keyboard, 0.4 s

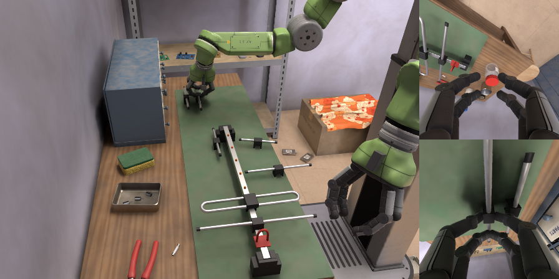R -48 635 1202, -17 89 42, -98 -12 -13, 13, tips 19 -14 145, 18 14 146, -18 5 145, -18 -3 145. L 245 474 417, -34 91 -25, 59 0 -81, 30, tips 19 23 147, 18 -23 146, -18 -22 146, -18 22 146. Base. Camera 683, 0 58 81, 100 1 0

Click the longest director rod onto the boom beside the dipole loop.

R> d12 r54 s54 q9 x13
